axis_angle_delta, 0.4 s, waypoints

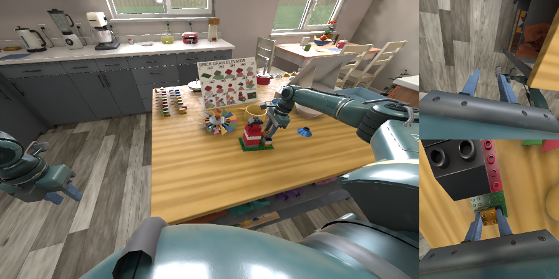R 510 -482 871, 5 18 -98, 97 -24 1, 30. L 416 295 930, 0 1 -100, -17 -99 -1, 41. Base. Head -20 44. Camera 106 -27 1337, 68 -25 -69, -34 -94 0

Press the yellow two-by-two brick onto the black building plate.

right position: -0.1 0.0 0.1; rotation: -0.29 0.50 0.82 0.2; gripper: 4.2
left position: 0.1 -0.1 0.1; rotation: 0.19 -0.03 0.98 0.5
base: 0.0 0.0 0.0
